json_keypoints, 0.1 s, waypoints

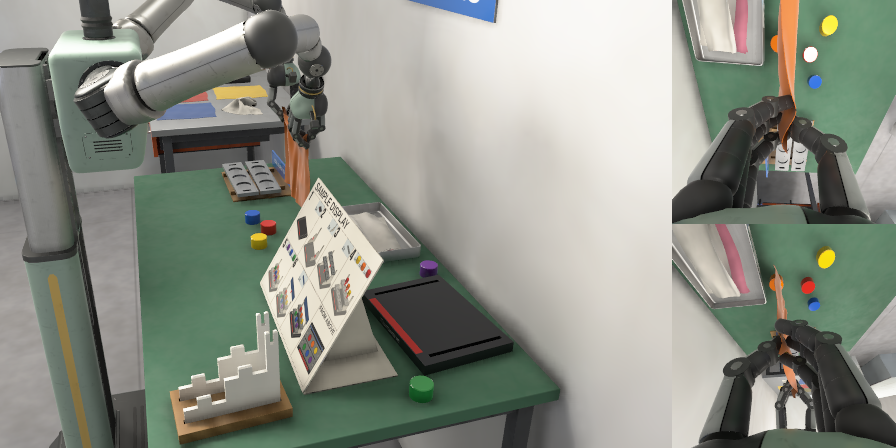R 517 -8 1128, -1 42 -91, -100 1 1, 0, tips 0 -6 146, 23 -1 145, 0 10 149, -23 -1 145. L 510 187 1133, 0 -9 -100, -100 0 0, 0, tips 0 7 145, 23 2 145, 0 -8 149, -23 3 145. Base. Camera 146 -1515 1617, 26 87 -43, 96 -29 1
{"right": {"points": [517.5, -58.2, 1236.7, 526.9, -7.9, 1127.6, 506.9, -7.8, 1127.8], "thumb": [0.0, -6.4, 146.0], "index": [23.0, -0.6, 145.2], "middle": [0.0, 9.7, 148.7], "ring": [-23.0, -0.6, 145.5]}, "left": {"points": [510.0, 197.8, 1252.9, 500.3, 186.7, 1133.4, 520.3, 186.8, 1133.4], "thumb": [0.0, 7.4, 145.1], "index": [23.0, 2.2, 145.1], "middle": [0.0, -8.2, 148.9], "ring": [-23.0, 3.1, 145.2]}, "base": [0.0, 0.0, 0.000]}

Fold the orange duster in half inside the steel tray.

{"right": {"points": [515.3, -59.2, 1237.3, 524.9, -8.1, 1128.7, 504.9, -7.9, 1128.9], "thumb": [0.0, 2.7, 141.8], "index": [23.0, -0.9, 145.3], "middle": [0.0, 0.5, 145.4], "ring": [-23.0, -0.5, 145.6]}, "left": {"points": [507.7, 199.0, 1253.9, 498.1, 186.6, 1134.5, 518.6, 186.7, 1134.6], "thumb": [0.0, 0.8, 141.4], "index": [23.0, 1.7, 145.4], "middle": [0.0, 1.3, 145.2], "ring": [-23.0, 2.6, 145.6]}, "base": [34.8, 7.6, 0.000]}
